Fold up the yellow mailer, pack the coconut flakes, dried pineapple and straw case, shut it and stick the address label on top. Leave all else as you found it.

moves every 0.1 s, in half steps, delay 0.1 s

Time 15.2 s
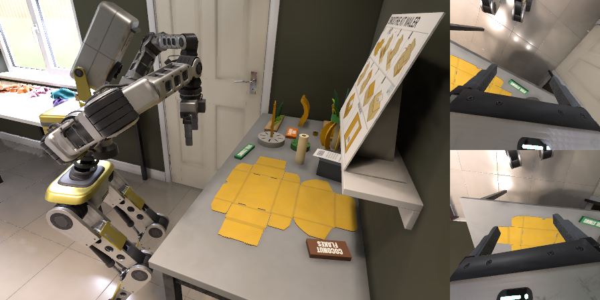C528 R475587444500600500505500600110e442544381 L465577524500600500505500600110e417530577

hold
B501500495
B502500484
B504500468
R500500498 B506500452
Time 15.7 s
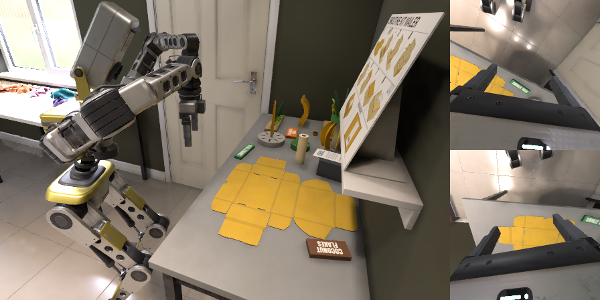C528 R474587441500600500508500600110e440544380 L467577521500600500508500600110e419530576

L501500496 B508500440
R500500498 B508499433
B509499430
R498500498 L500500500 B509499431
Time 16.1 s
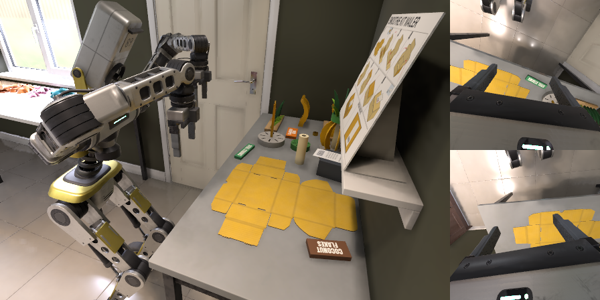C528 R470587424500600500526500597110e427544370 L477577504500600500525500597110e438530567

B508500436
B506500445
R500500502 B505500458
B503500474
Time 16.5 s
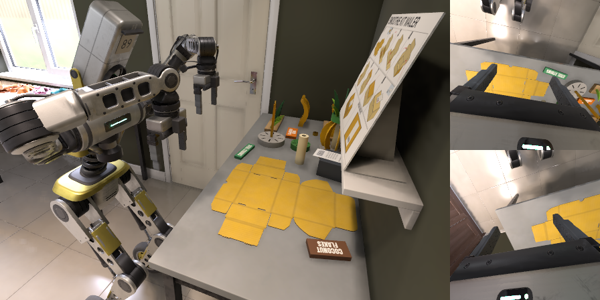C528 R462587406500600500544500590110e407544361 L485577483500600500544500590110e462530551

R502500502 L500500502
L499500504
hold
hold
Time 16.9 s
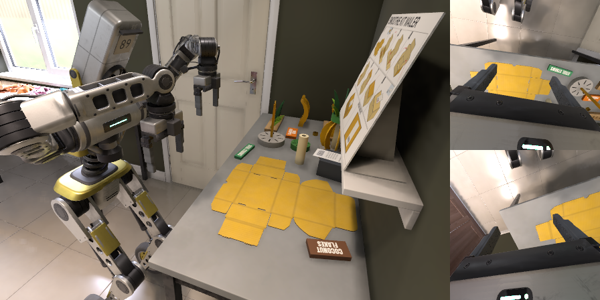C528 R462587405500600500545500589110e406544361 L485577482500600500545500589110e463530550

R500500500
hold
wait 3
L503500505500498500500
L512498514498492498500
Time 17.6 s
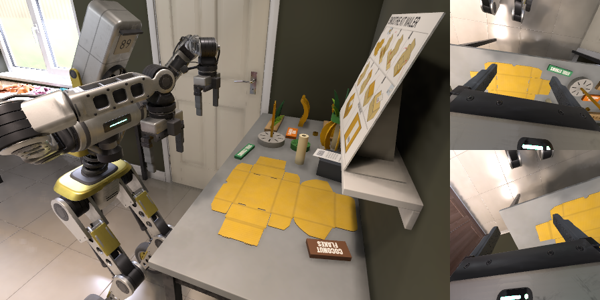C528 R462587405500600500545500589110e406544361 L485577482500600500545500589110e463530550

L524494526497482495500
L534494540497474493500
L541494556495466491500e479514539
L549496571493460491500e474520546
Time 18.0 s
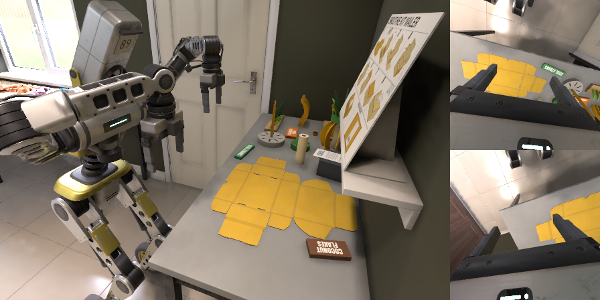C528 R462587405500600500545500589110e406544361 L492576490505600498528501596110e460533557

L551498584493454493500e473530552
L552506592493448495500e477540555
L551516598491444494500e476550557
L548528603490442496500e478560557
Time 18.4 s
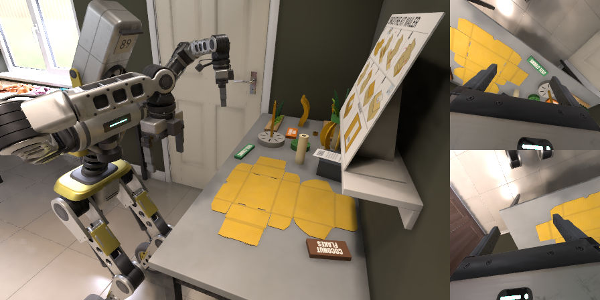C528 R462587405500600500545500589110e406544361 L502577507510599494496506600110e456539565

L544542603490442500500e483570552
L539556594489444504500e490576545
L535570583488446508500e496580538
L530580566492450511500e506584527
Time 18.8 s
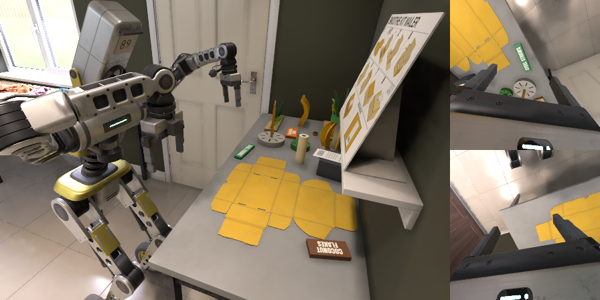C528 R462587405500600500545500589110e406544361 L511587527512599490456514589110e453553577

L527586547494454511500e513584516
L524590526496460512500e521580506
L523588510498466512500e529578499
L521584493502472512500e535572486
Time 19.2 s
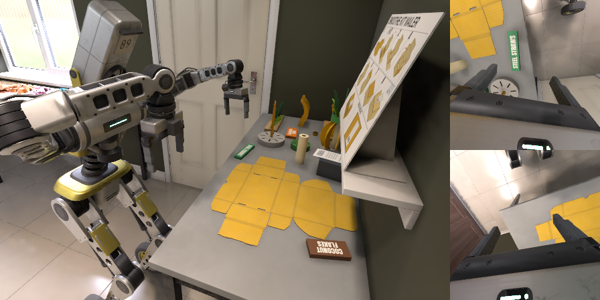C528 R461587405500600500545500589110e406544361 L517607536506599488427512567110e457575580

Re498498500 L522576477504476511500e540564478
L519568469507482509500e541552474
L520554463507486505500e539542470
L516544462508490503500e536536469
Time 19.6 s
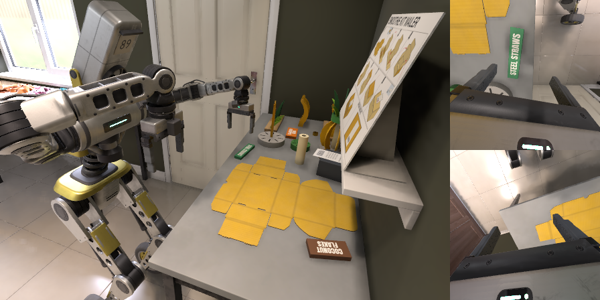C528 R462587405500600500545500589110e406544361 L521621531500600492418505557110e463585576

L514534464508492501500e534528469
L513526468508494499500e529514474
L513518474508496499500e524508478
L507510481
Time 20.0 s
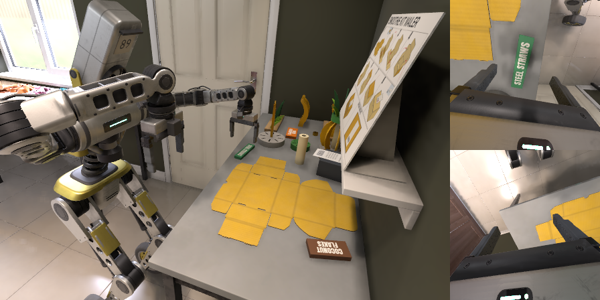C528 R462587405500600500545500589110e406544361 L524628523500600499415500552110e472591569

L504506487502498500500
hold
hold
hold
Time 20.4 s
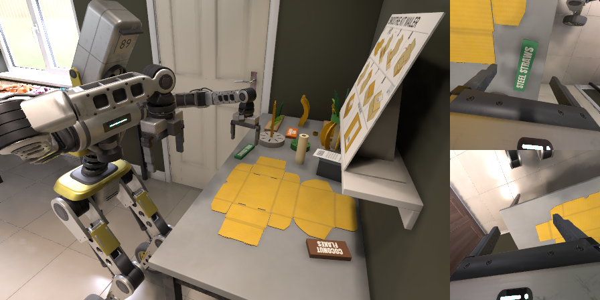C528 R462587405500600500545500589110e406544361 L525628521500600500414500552110e473592568

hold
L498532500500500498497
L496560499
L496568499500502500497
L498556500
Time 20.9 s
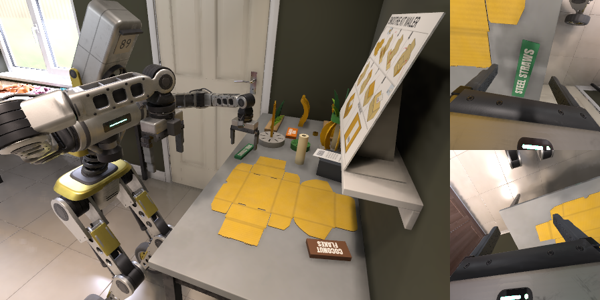C528 R462587405500600500545500589110e406544361 L524638521500600500415500552104e471594569

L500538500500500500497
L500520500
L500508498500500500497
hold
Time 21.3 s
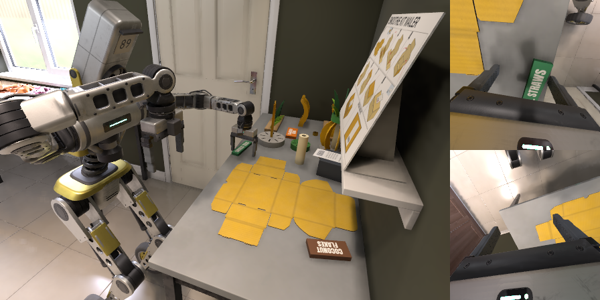C528 R462587405500600500545500589110e406544361 L524644521500600500415500552098e471595569

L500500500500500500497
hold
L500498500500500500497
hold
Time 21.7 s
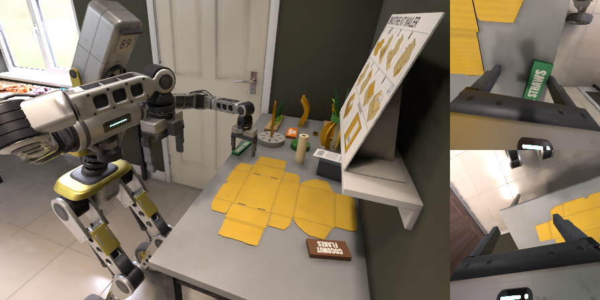C528 R462587405500600500545500589110e406544361 L524644521500600500415500552092e471595569

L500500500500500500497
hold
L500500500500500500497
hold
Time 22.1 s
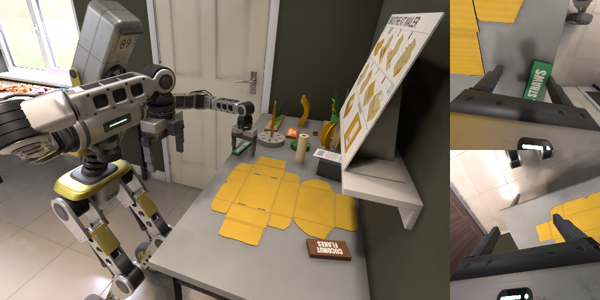C528 R462587405500600500545500589110e406544361 L524644521500600500415500552086e471595569

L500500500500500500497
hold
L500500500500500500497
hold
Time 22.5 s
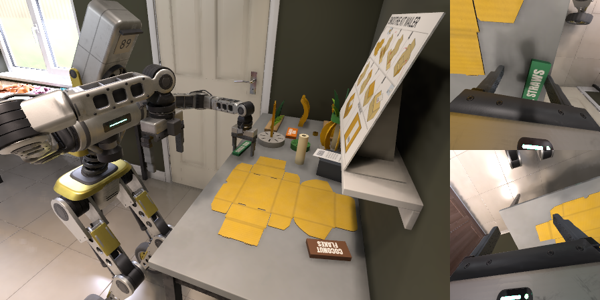C528 R462587405500600500545500589110e406544361 L524644521500600500415500552080e471595569

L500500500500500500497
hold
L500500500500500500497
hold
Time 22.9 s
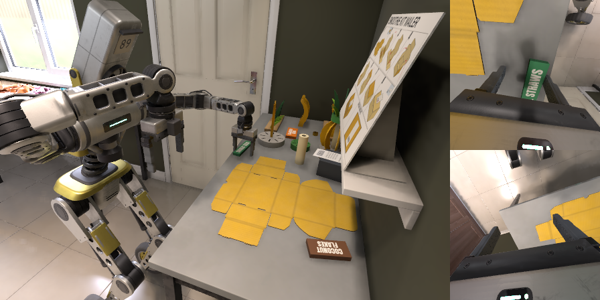C528 R462587405500600500545500589110e406544361 L524644521500600500415500552074e471595569

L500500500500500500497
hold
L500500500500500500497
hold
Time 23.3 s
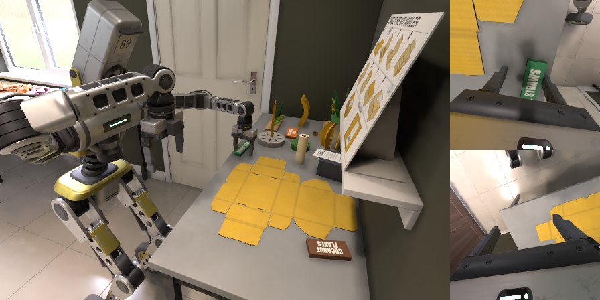C528 R462587405500600500545500589110e406544361 L524644521500600500415500552068e471595569

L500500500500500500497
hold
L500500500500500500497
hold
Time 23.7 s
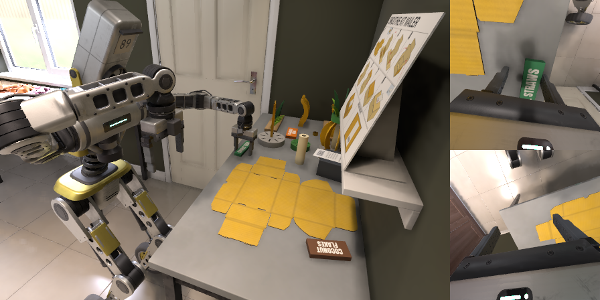C528 R462587405500600500545500589110e406544361 L524644521500600500415500552062e471595569

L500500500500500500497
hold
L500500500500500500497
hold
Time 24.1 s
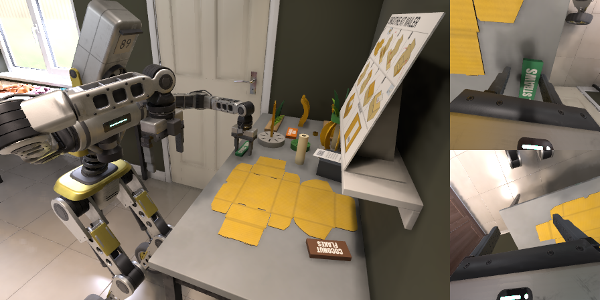C528 R462587405500600500545500589110e406544361 L524644521500600500415500552056e471595569

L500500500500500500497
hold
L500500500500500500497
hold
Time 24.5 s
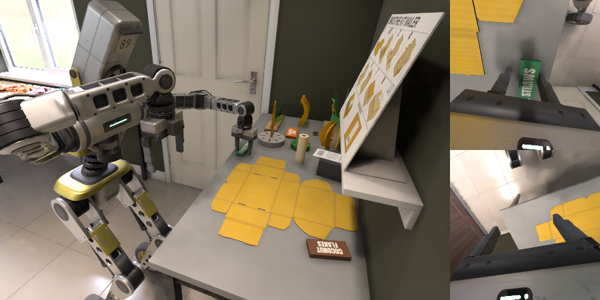C528 R462587405500600500545500589110e406544361 L524644521500600500415500552050e471595569

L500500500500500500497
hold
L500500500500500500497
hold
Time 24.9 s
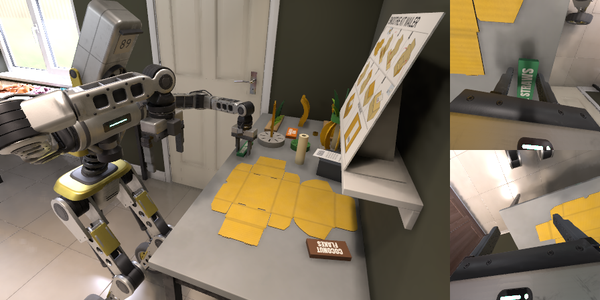C528 R462587405500600500545500589110e406544361 L524644521500600500415500552044e471595569

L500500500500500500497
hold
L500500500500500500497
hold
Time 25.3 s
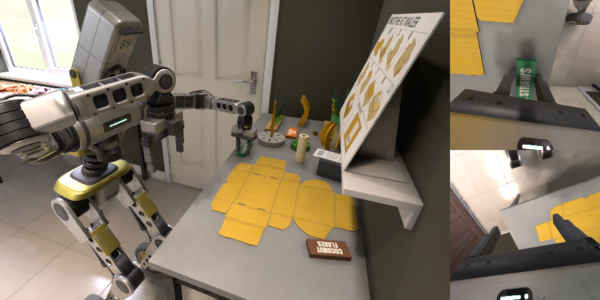C528 R462587405500600500545500589110e406544361 L524644521500600500415500552039e471595569

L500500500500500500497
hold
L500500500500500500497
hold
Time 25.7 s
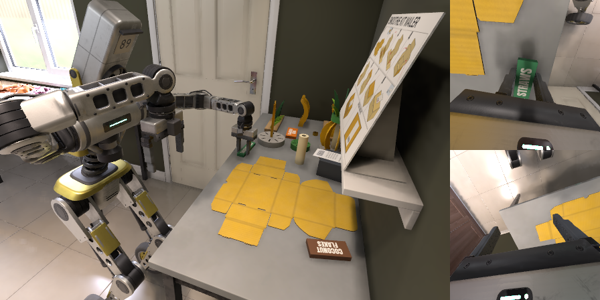C528 R462587405500600500545500589110e406544361 L524644521500600500415500552036e471595569

L500500500500500500497
L500500500500500500497
L500500500500500500497
L500500500500500500497
L500500500500500500497
L500500500500500500497
R500500510506504501495 L500496500500500500497
R500504559534524504500 L504476499500504500497
R500506611564546507493 L512456500500512500497
R499494630579558513500 L528460501500534500497
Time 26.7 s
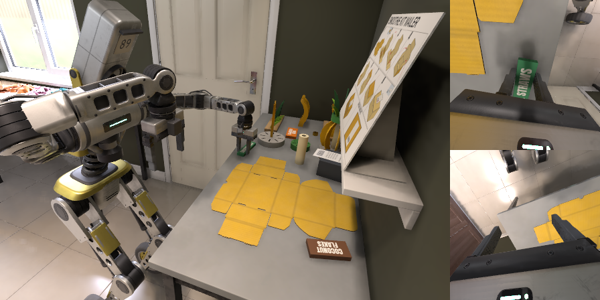C528 R462587411499599510551492585105e406545361 L525642521500600500415500553036e471595569

R499474626582560522496e497538479 L542474503500556500497
R502454612580560534500e495534481 L548484502500568500497
R504442598576558541495e497534483 L552490503500570498497
R511432579573556547500e495532483 L560494506501572496500
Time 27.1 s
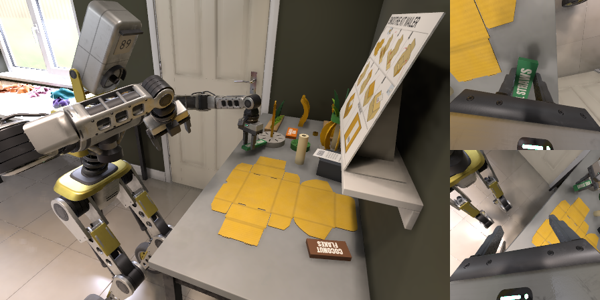C528 R461583436501579562584465542095e407553357 L532635521499600500439500579036e476596564

R516428563570552554496e494528485 L565502509503574496497
R521424544569550560500 L563508509502574498497
R524424528569546562495 L560512506501572496500
R530426513568542566500 L554516505501568496500
